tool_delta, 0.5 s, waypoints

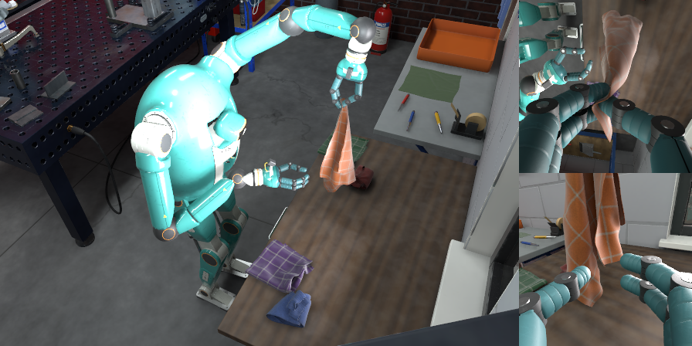R 107 1119 1127, 100 5 9, 9 0 -100, 28, tips 0 -23 146, 12 22 147, -12 22 147. L 225 834 1149, -17 98 -11, 90 11 -43, 0, tips 0 2 142, 12 -4 144, -12 -7 146. Base. Camera 2078, -3 70 71, 100 4 0

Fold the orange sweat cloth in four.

R499488523469498501501t500500500i500500500m500500500 L500500499500500500500t500485490i500512494m500516492 B500500500
